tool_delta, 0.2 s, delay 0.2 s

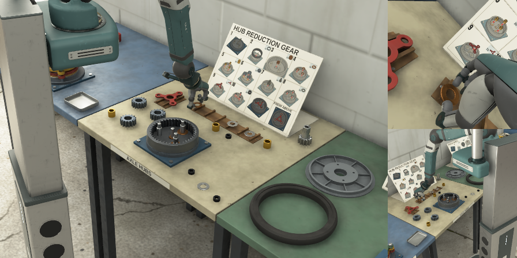R 48 1061 1830, -2 100 1, 64 0 77, 19, tips 17 22 107, 17 70 108, 6 44 69. Base. Camera 1084, 2 54 84, 100 -3 0

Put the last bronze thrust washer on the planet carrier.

R486409473500503507485t499502499i501496498m500500495
